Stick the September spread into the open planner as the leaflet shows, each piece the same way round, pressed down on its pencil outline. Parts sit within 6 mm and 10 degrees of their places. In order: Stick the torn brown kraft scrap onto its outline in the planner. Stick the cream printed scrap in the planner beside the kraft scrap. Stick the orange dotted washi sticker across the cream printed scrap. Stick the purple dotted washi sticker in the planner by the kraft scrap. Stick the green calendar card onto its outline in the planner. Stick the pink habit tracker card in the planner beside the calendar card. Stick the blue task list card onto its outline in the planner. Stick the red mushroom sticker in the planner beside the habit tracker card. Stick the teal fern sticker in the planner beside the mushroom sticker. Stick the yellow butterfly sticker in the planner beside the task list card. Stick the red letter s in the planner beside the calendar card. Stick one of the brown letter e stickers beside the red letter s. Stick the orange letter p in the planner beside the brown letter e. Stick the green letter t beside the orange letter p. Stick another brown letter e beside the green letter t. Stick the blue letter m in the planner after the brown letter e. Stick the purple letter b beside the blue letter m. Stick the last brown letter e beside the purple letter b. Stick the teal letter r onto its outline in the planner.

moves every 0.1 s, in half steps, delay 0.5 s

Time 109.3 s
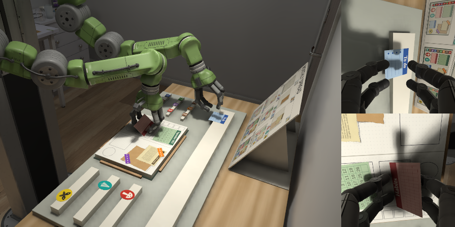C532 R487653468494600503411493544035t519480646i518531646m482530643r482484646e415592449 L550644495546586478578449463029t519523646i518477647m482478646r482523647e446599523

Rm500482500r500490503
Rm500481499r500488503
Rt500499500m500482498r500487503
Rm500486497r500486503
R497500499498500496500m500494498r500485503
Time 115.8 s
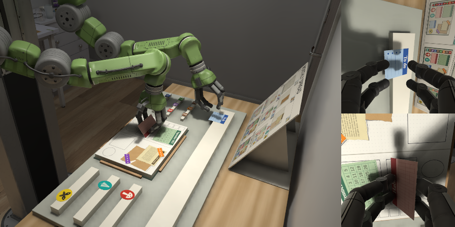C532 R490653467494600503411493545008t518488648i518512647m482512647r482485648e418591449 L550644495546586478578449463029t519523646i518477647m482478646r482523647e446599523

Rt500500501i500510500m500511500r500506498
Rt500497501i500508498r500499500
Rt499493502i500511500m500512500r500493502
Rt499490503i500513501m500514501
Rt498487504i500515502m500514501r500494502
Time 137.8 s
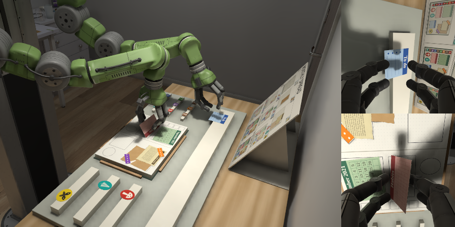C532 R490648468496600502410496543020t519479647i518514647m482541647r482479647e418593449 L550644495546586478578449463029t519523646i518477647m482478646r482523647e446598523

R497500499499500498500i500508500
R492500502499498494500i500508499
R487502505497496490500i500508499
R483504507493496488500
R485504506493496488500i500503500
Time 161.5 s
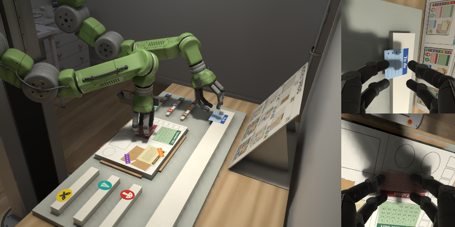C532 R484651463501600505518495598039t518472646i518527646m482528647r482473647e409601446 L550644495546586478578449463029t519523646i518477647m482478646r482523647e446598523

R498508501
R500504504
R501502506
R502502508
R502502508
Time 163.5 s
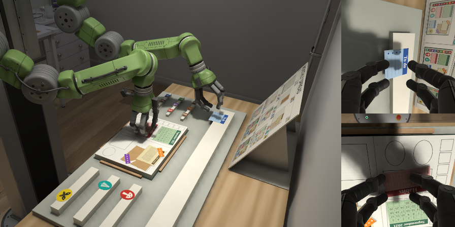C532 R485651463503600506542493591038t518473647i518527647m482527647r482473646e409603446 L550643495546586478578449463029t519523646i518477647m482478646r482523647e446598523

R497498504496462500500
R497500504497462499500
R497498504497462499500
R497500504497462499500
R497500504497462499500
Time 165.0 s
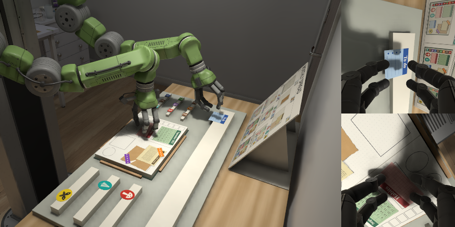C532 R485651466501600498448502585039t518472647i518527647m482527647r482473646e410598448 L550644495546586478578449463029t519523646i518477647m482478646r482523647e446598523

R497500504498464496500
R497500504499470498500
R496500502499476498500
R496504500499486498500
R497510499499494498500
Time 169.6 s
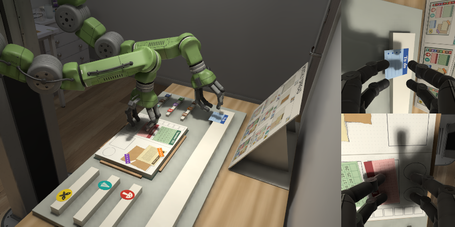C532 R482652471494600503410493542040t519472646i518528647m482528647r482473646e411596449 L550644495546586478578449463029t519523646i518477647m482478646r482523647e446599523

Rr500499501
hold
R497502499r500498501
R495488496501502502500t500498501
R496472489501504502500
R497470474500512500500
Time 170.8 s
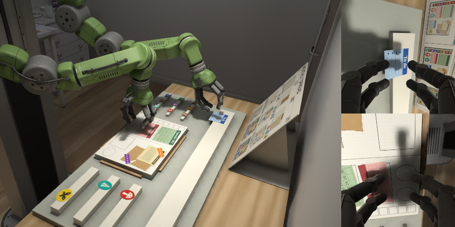C532 R478649469494600504412493546040t519471647i518528647m482528647r482472647e408596448 L550644495546586478578449463029t519523646i518477647m482478646r482523647e446598523

R495500432497538499500
R495498432497536499500
R492498431497536499500
R492500431497538499500
R495500432497538499500
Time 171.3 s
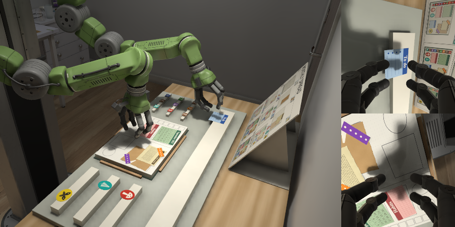C532 R477647453496600505431494572039t519472647i518528647m482528647r482472647e404598442 L550643495546586478578449463029t519523646i518477647m482478646r482523647e446598523

R495500432497538499500
R495498432497538499500
R495498432497536499500
R495498432497536499500
R495500432497538499500
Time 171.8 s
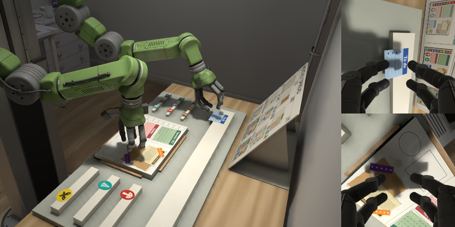C532 R477647435499600504460496591039t519472647i518528647m482528647r482473647e402599437 L550643495546586478578449463029t519523646i518477647m482478646r482523647e446598523

R495498432497538499500
R493498433498536501500
R495498432498536501500
R496500434496538502500
R494500439496536500500
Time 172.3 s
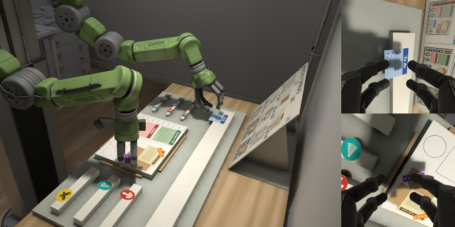C532 R476647418500600503490497599039t519472647i518528647m482528647r482473647e402600433 L550643495546586478578449463029t519523646i518477647m482478646r482523647e446598523

R495498453497526499500
R496498468499518498500
R498498483498510501500
R497498495
hold
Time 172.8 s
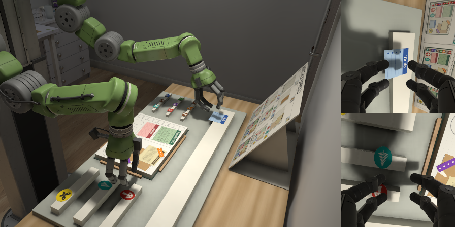C532 R475647400500600502525498597039t519472647i518528647m482528647r482473647e405599426 L550643495546586478578449463029t519523646i518477647m482478646r482523647e446598523

hold
hold
hold
hold
R499500503
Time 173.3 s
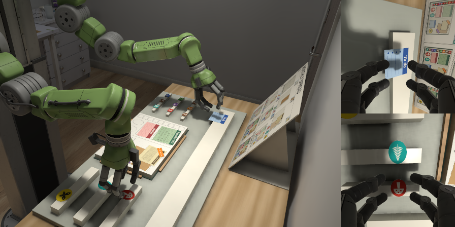C532 R475647390500600500543500591039t519472647i518528647m482528647r482473647e407599424 L550643494546586478578449463029t519523646i518477647m482478646r482523647e446598523

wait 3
Rt500498501i500502501m500502501r500497501
Rt500486503i500513503m500513503r500486503
Rt500472503i500530503m500530503r500470503
Rt500459500i500540500m500540500r500460500
Rt500469498i500535497m500535497r500466497
Rt500481497r500479496
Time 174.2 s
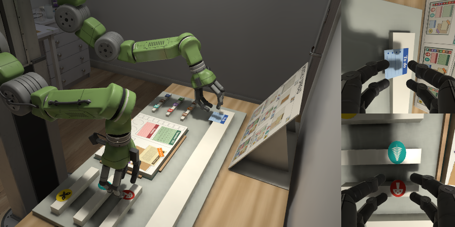C532 R475648390500600500542500591039t519472647i518528647m482528647r482473647e407599424 L550643495546586478578449463029t519523646i518477647m482478646r482523647e446598523

Rt500491497
hold
Rt500498499
Rt500511500i500495500m500495500r500505500 L497506499
Rt500514500i500489500m500489500r500511500 L497520499
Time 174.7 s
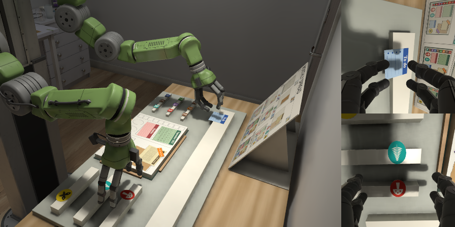C532 R475648390500600500542500591122t519431649i518569648m482569648r482431649e407599424 L550643494546586478578449463029t519523646i518477647m482478646r482523647e446598523

Ri500489500m500489500r500511500 L497530499
Rt500508499i500490499m500490499r500510499 L500534500
Rt500506500i500490499m500490499r500510499 L500534500e502516499
Rt500505500i500490499m500490499r500511499e502494499 L504530498e506524499
Rt500505500i500489500m500489500r500512500e502490499 L505522497e510524497
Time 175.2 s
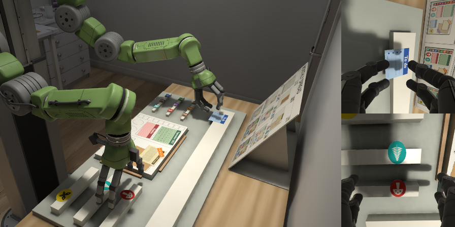C532 R475648390500600500542500591124t519431647i518571647m482571647r482429647e407599424 L550645494546586478578449463029t519523646i518477647m482478646r482523647e446599523

Rt500506500i500488499m500488499r500513498e502490499 L509510495e511512496
Rt500507500i500487495m500487495r500513494e502494499 L509506495e513506495
Rt500508500i500488491m500488491r500513489 L509500495
Rt500508499i500487485m500487485r500513486 L505500497
Rt500508496i500489489m500489489r500511490
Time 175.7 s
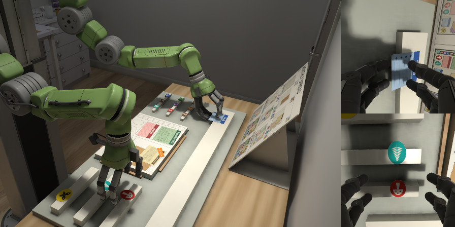C532 R475648390500600500542500591096t519443647i518555647m482556646r482445646e407599424 L551653494546586478578449463029t519523646i518477647m482478646r482523647e446602523

Rt500508492i500490493m500490493r500508494
Rt500509489i500497498m500497498r500502498
Rt500512488i500497499m500497499r500503499
Rt500511491i500498499m500498499
Rt500507497r500501500 L497496499t500496500i500505500m500505500r500495500
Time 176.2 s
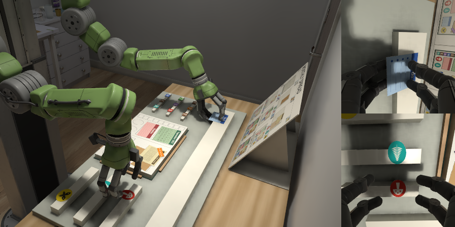C532 R475648390500600500542500591063t519455646i518534635m482534635r482468634e406598424 L553655493546586478578449463029t519523646i518477647m482478646r482523647e449604522

Rt500500504i500491497m500491497r500508497 L496492500
Rt500493504i500499500m500499500r500501500 L496490502t500496500i500505500r500494500
Rt500500498 L495488503t500496500i500505500m500505500r500494500
Rr500497502 L495484503t500496500i500499500m500499500r500494500
Rr500498501 L495482503t500496500i500498500r500494500
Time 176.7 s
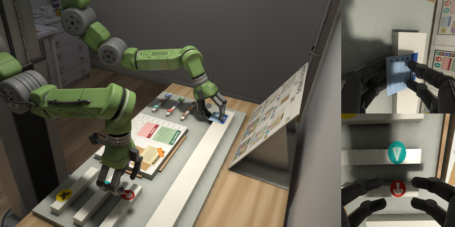C532 R475648390500600500542500591040t519471631i518527631m482527631r482473630e406598424 L553655493546586478578449463029t519523646i518477647m482478646r482523647e449604522

L496480502t500496500m500497500r500494500
Rt500502500 L500480500t500496500i500499500m500499500r500494500
L504478498t500496500r500494500
L506478494t500496501r500494500
L512478493t500496500
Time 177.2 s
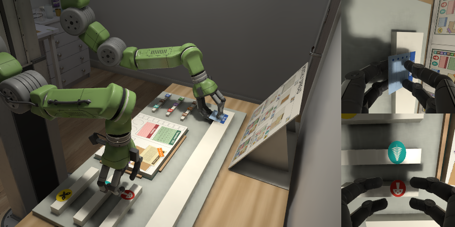C532 R475648390500600500542500591038t519471631i518525630m482525630r482475631e406598424 L553652493546586478578449463017t519516646i518483647m482483647r482514647e448604522

L518476490t500495500
L515472490t500494500
L501466490t500497498i500506498m500506498r500494497
L479468486t500494497i500512496m500512496r500489495
R497498499 L452480478501500502500t500492495i500517494m500517494r500483492
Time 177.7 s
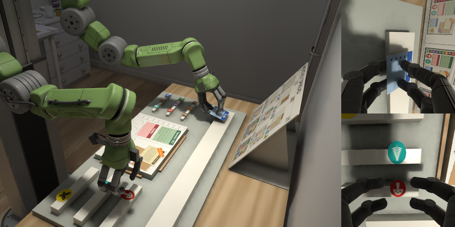C532 R475648390500600500542500591036t519473631i518526630m482526630r482474631e406598424 L553647493546586478578449463014t519511646i518481647m482481647r482507647e449603522

L427492467502500504500
L411496458502500504500i500509497
L403500452503500505500
L402500451503500505500
L401500452501500506500
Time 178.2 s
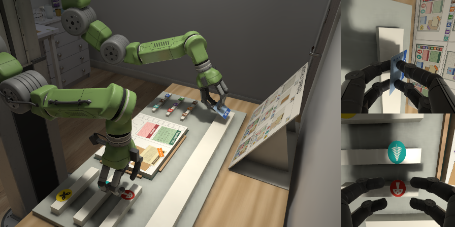C532 R475648390500600500542500591036t519474631i518526630m482526630r482474631e406598424 L555640490546586478578449463003t519504645i518485645m482484645r482501645e452600521

L401500452501500506500
L401500452501500506500
L401500452503500505500
L401500452503500505500
L401500452501500506500
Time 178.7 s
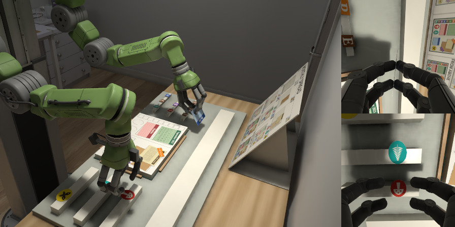C532 R475648390500600500542500591036t519474631i518526630m482526630r482474631e406598424 L530639477543588480580453462000t519502644i518490644m482487645r482499645e436604520

L402500453501502506500
L402500453501502506500
L401500452501500506500
L401500452501500506500
L411504458
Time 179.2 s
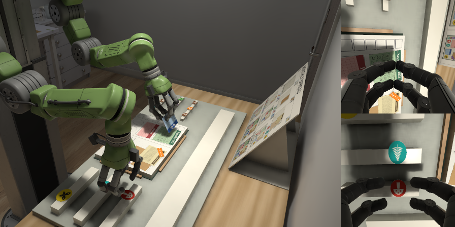C532 R475648390500600500542500591036t519474631i518526630m482526630r482474631e407598424 L504639464540590482582457462000t519502644i518490644m482487645r482499645e424605523

L432508467502502504500
L455516479
L476526490
L490524499499500503500
L496512500
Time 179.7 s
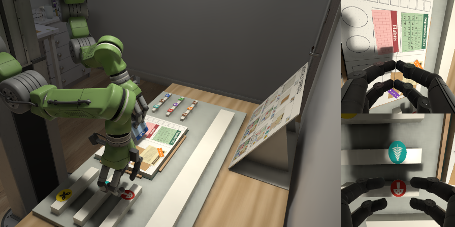C532 R475648390500600500542500591036t519474631i518526630m482526630r482474631e407598424 L478639451536592483583460461000t519502644i518490644m482487645r482499645e419605526

hold
hold
hold
L500500500t500505500i500501500m500501500r500505502
Lt500504499i500501500m500501500r500503500
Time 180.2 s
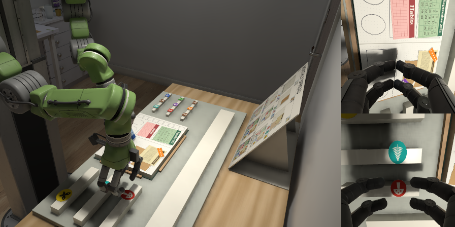C532 R475648390500600500542500591036t519474631i518526630m482526630r482474631e407598424 L470644447534593484584462461000t519502644i518490644m482487645r482498645e419606526

Lt500504499i500501500
Lt500504499m500500499r500503500
Lt500507501m500499500r500504500
Lt500508502i500499500r500505501
Lt500509503m500500501r500505502
Lt500509502r500506502
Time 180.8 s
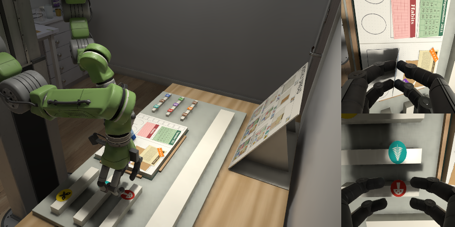C532 R475648390500600500542500591036t519474631i518526630m482526630r482474631e407598424 L470644447534593484584462461000t519504644i518490644m482487645r482500646e419606526

Lt500508501r500506502
Lt500507501r500505501
Lt500507501r500505501
Lr500505501
Lt500503500r500512502
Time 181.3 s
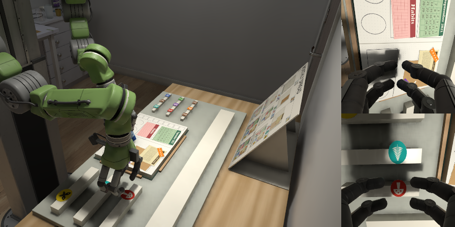C532 R475648390500600500542500591036t519474631i518526630m482526630r482474631e407598424 L470644447534593484584462461009t519514645i518490644m482486645r482506646e419606526

L497500504502500504500
L496500505504500507500r500508501
L492504507507500512500
L489508508509500516500
L486512508509500516500
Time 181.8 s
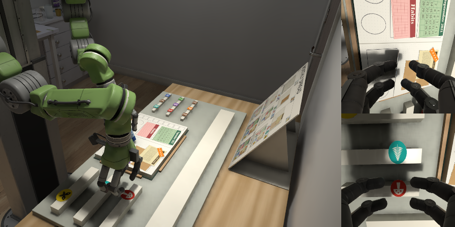C532 R475648390500600500542500591036t519474631i518526630m482526630r482474631e407598424 L470644447534593484584462461020t519526647i518489644m482487645r482514648e419606526

L484514509507500517500
L486516508506500515500
L488514507505500513500
L489514506506500511500
L491512505504500507500
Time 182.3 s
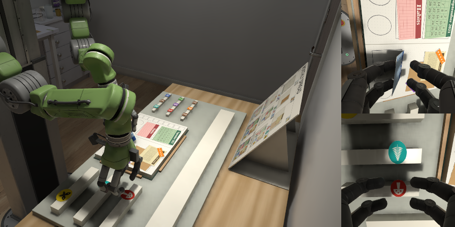C532 R475648390500600500542500591036t519474631i518526630m482526630r482474631e407598424 L468645448526596488587471459021t519527647i518489644m482487645r482524650e420605523

L495508503502500504500
hold
hold
L496502502500496500500
L496504502500490500500
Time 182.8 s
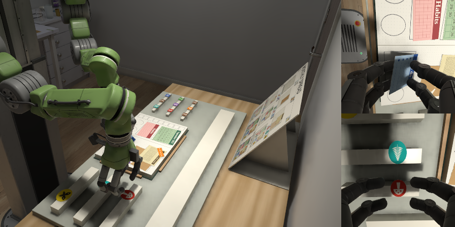C532 R475648390500600500542500591036t519474631i518526630m482526630r482474631e407598424 L464649450514599494590485458021t519527647i518489644m482487645r482524650e421604521

L496504502500488500500
L496504502499490498500
L497506504499490498500
L497506504500490500500
Lm500501500r500498499
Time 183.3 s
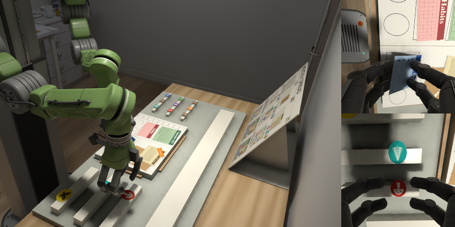C532 R475648390500600500542500591036t519474631i518526630m482526630r482474631e407598424 L464651450512599494590487458021t519527647i518489644m482487645r482524650e421604521

Lr500497499
Lm500501500r500496499
hold
hold
L497504504503502505500
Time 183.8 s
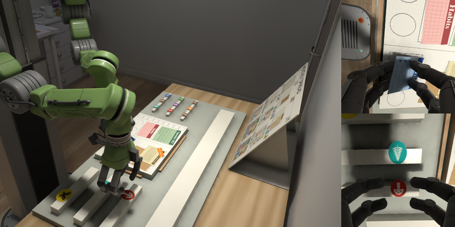C532 R475648390500600500542500591036t519474631i518526630m482526630r482474631e407598424 L463652450513599495594486468021t519527647i518489644m482485646r482526650e421605521

L497506504505504509500
L498508505507506512500r500498501
L498512505508508514500r500496502
L498514505509508516500m500501500r500495502
L498516505509506516500r500492502
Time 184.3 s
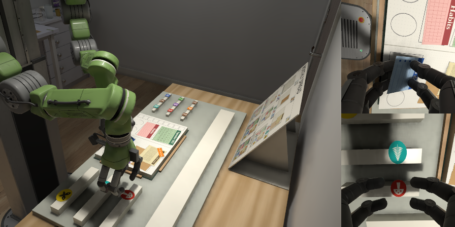C532 R475648390500600500542500591036t519474631i518526630m482526630r482474631e407598424 L463652450513599495594486469022t519527647i518489644m482485646r482525649e421605521

Lm500502499
L494518506505502509500m500502499r500491502
L492520507
hold
Li500490500m500490500r500499498
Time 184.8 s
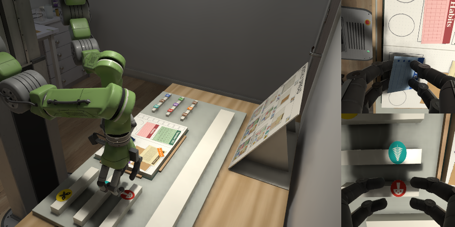C532 R475647390500600500542500591036t519474631i518526630m482526630r482474631e407598424 L464651450504600498593495463024t519527647i518486646m482482648r482526649e423603518

Li500489500m500486501r500501498
Li500490499m500486501r500503498
Li500489499m500486500r500501499
Li500487500m500488499r500501500
Li500486500m500494499r500500502
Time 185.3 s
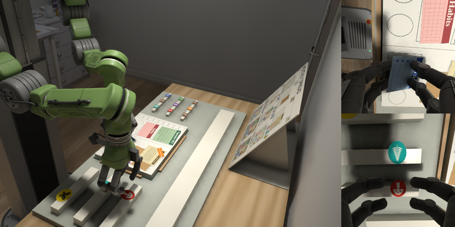C532 R475648390500600500542500591036t519474631i518526630m482526630r482474631e407598424 L464651450503600497593496463026t519527647i518485646m482480648r482525651e424603517

Lm500499499r500498502
Li500495500r500494502
Lm500502500r500493502
Lr500493502
hold
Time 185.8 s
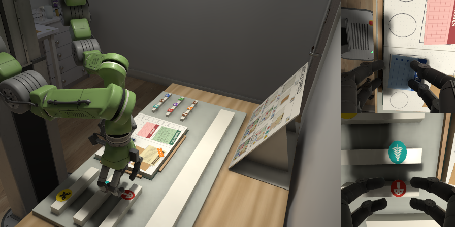C532 R475648390500600500542500591036t519474631i518526630m482526630r482474631e407598424 L463653451501600499592499462044t519527647i518467646m482461649r482526648e424603517

L494510506504500503500r500496500
Lr500498499
Lr500501498
L496510505r500505498
L496502505503502505500r500506498
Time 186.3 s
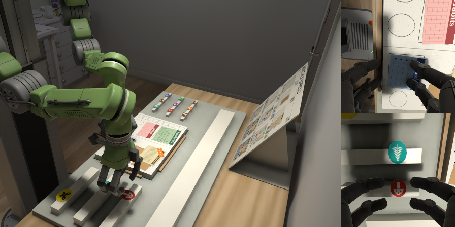C532 R475648390500600500542500591036t519474631i518526630m482526630r482474631e407598424 L464652451501600499593499462050t519527647i518460646m482461648r482523650e424603516

L496496502504504507500r500505498
L500494500505506509500r500503500
L501496497506506511500r500499500
L499506498504504507500t500501500m500499499
L498512501i500500501r500498499
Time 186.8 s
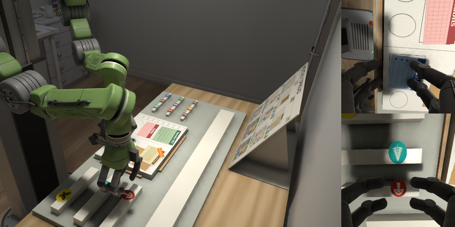C532 R475648390500600500542500591036t519474631i518526630m482526630r482474631e407598424 L463653451500600500592500462050t519527647i518460646m482462648r482525648e424603516

L497512504
L497510504
L504500500501500497500
L513494495499500494500t500501500r500501501
L533492485492500486500r500502502
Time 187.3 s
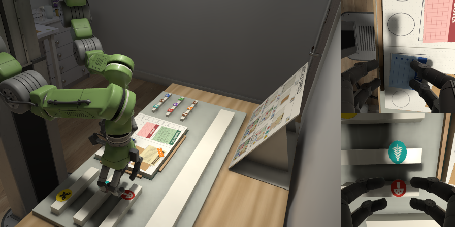C532 R475648390500600500542500591036t519474631i518526630m482526630r482474631e407598424 L464652450494600503591507458051t519527647i518460646m482462648r482527647e427601513

L544496481489500481500r500501501
L532504487492500486500r500500499
L511510494m500500499
L500510500
L497510504501500497500i500501500
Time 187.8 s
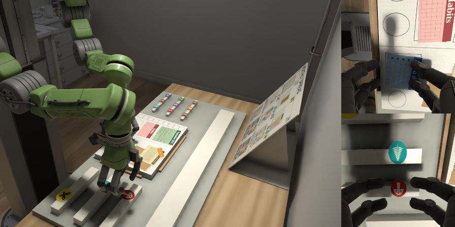C532 R475648390500600500542500591036t519474631i518526630m482526630r482474631e407598424 L465652450496600503591504458051t519528647i518460647m482461647r482527647e427602513

L499508503m500502500
hold
Re498492501 L499506503i500500501m500502501e496492505
L501492506499498498500m500502502e497490506
L504476511499494498500i500501502m500503502
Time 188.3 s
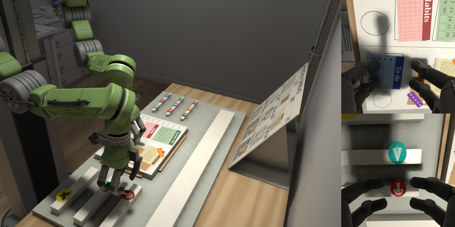C532 R475647390500600500542500591036t519474631i518526630m482526630r482474631e407598424 L472653446505600498591494458052t519528647i518460646m482460646r482528646e428603512

L508472523499488498500i500501500m500501501
L515478535500478500500m500499499
L522488549501470502500i500500499
L529496557501466502500
L531500561501462502500
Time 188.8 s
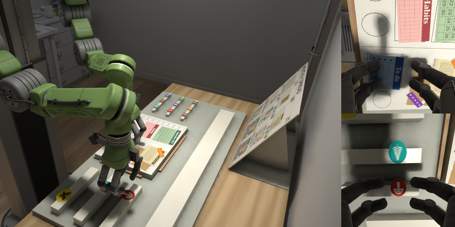C532 R475648390500600500542500591036t519474631i518526630m482526630r482474631e407596424 L472652447505600498591494459052t519528647i518460647m482461647r482528646e428601512

L531500561501462502500
L533498560500462500500
L531500561503462501500
L531500561503462501500
L531500561501464502500
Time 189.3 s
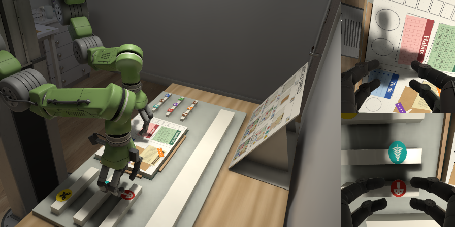C532 R475648390500600500542500591036t519474631i518526630m482526630r482474631e406596424 L477648457505600499598495479051t519528647i518461647m482461647r482528646e427601517

L531500561501464502500
L530500559500462500500
L530498559500462500500
L531498561501462502500
L531498561501464502500
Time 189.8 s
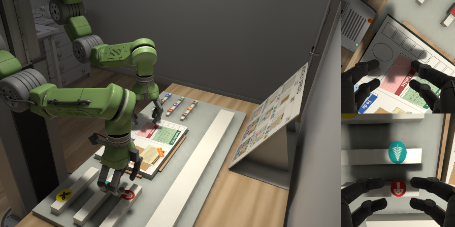C532 R475648390500600500542500591036t519474631i518526630m482526630r482474631e406596424 L487648475503600501598497518051t519528647i518461647m482461647r482528646e426602521

L531500561500464500500
L531500561500462500500
L531498561500462500500
L530498559501462502500
L530500559501462502500
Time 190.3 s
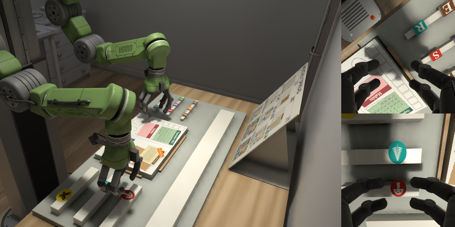C532 R475648390500600500542500591036t519474631i518526630m482526630r482474631e406596424 L495648491501600501586499551051t519528647i518461647m482461647r482528646e426602524

L530500559500464500500
L526498556500466500500
L519498544500474500500
L515498531500482500500
L508498514502490499500
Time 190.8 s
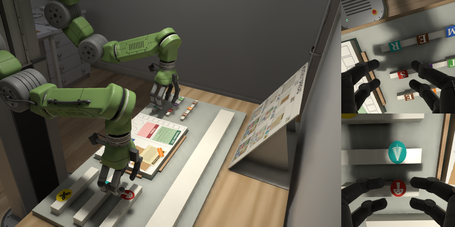C532 R475648390500600500542500591036t519474631i518526630m482526630r482474631e406596424 L503648505500600500566500575051t519528647i518461647m482461647r482528646e430602525

L500498504
hold
hold
hold
R502498499 L501500497 B499501500
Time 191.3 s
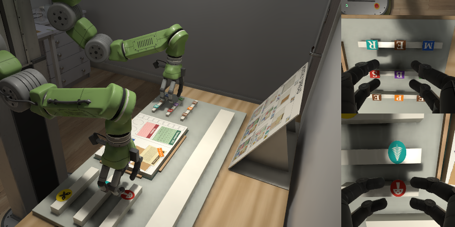C532 R475648390500600500542500591036t519474631i518526630m482526630r482474631e406596424 L510648519499600499542501591051t519528647i518461647m482461647r482528646e435602527

R504498495 L503500494 B497501500
R505498493 L505498493 B495502500
R505498488 L508498489 B493503500
R509498484 L510498485 B491505500
R513498482 L511498483 B489506500
